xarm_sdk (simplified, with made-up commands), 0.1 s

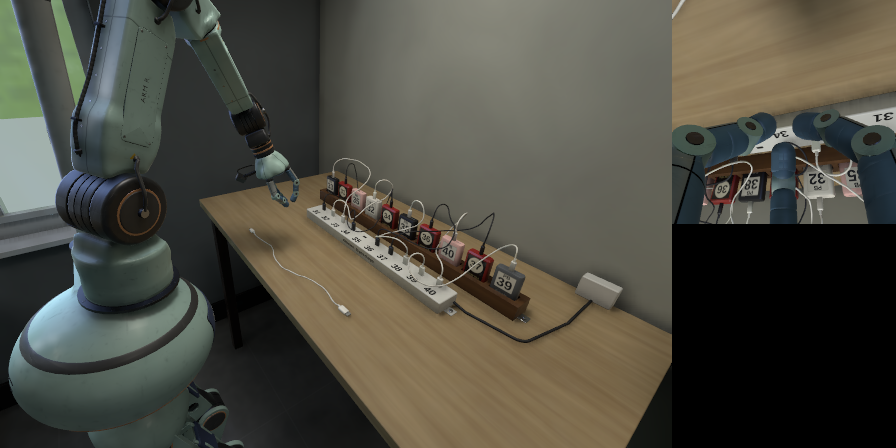R 401 161 162, 32 -17 -93, 74 65 14, 15, tips 0 -15 147, 13 8 146, -14 7 146. Base. Camera -3 -620 556, 53 70 -48, 81 -59 3
arm.set_servo_cartesian([400.9, 161.4, 161.7, 171.5, 19.5, 128.4])
arm.set_gripper_position(88)
arm.move_thumb(0.0, -15.0, 146.7)
arm.move_index(13.3, 7.9, 146.0)
arm.move_middle(-13.6, 7.4, 146.4)
base.move(0.0, 0.0, 0.0)

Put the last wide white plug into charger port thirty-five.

arm.set_servo_cartesian([398.9, 129.2, 156.0, 179.1, 20.3, 136.3])
arm.set_gripper_position(87)
arm.move_index(13.4, 8.0, 146.1)
arm.move_middle(-13.4, 7.2, 146.3)
base.move(-0.1, 0.1, 0.0)
